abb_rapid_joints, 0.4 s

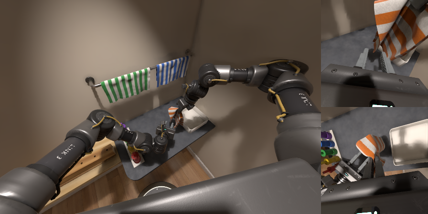R joints 89 43 -99 111 -65 -10 136, 527 -223 247, 21 22 -95, 37 -92 -14, 6. L joints 67 -8 -135 86 29 -67 94, 509 -154 136, 78 -47 -41, -51 -86 0, 34. Torso joints 879. Base. Head -11 49. Camera 127 -16 772, 65 -13 -75, -20 -98 0
T_ROB_R: MoveAbsJ [89.3,42.9,-98.7,111.4,-64.8,-10.1,135.6], vmax, fine, tool0;
T_ROB_R: g_MoveTo 6.3;
T_ROB_L: MoveAbsJ [66.6,-8.1,-134.9,86.2,29.1,-66.7,94.1], vmax, fine, tool0;
T_ROB_L: g_MoveTo 34.4;
Set_torso [878.8];
Set_base [0.0,0.0,0.0];
Set_head [-11.4,48.8];

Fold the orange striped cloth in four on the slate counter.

T_ROB_R: MoveAbsJ [89.2,42.8,-98.7,111.3,-64.7,-10.2,135.6], vmax, fine, tool0;
T_ROB_R: g_MoveTo 6.8;
T_ROB_L: MoveAbsJ [65.6,-7.6,-133.7,84.7,29.1,-64.9,92.5], vmax, fine, tool0;
